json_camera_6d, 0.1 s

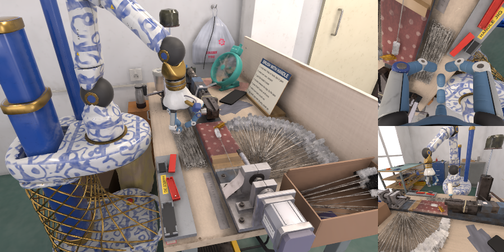R -23 5 768, 9 81 58, -99 16 -6, 19, tips 0 -17 133, 15 8 133, -15 9 133. Camera 1294, -1 -85 -52
{"arm": {"position": [-0.023, 0.005, 0.768], "rotation": [0.138, 0.567, -0.812, -0.986, 0.157, -0.058], "gripper": 0.019, "thumb": [0.000, -0.017, 0.133], "index": [0.015, 0.008, 0.133], "middle": [-0.015, 0.009, 0.133]}}

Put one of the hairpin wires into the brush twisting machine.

{"arm": {"position": [-0.019, 0.019, 0.776], "rotation": [0.178, 0.546, -0.819, -0.982, 0.149, -0.114], "gripper": 0.019, "thumb": [0.000, -0.017, 0.133], "index": [0.015, 0.009, 0.133], "middle": [-0.015, 0.009, 0.133]}}
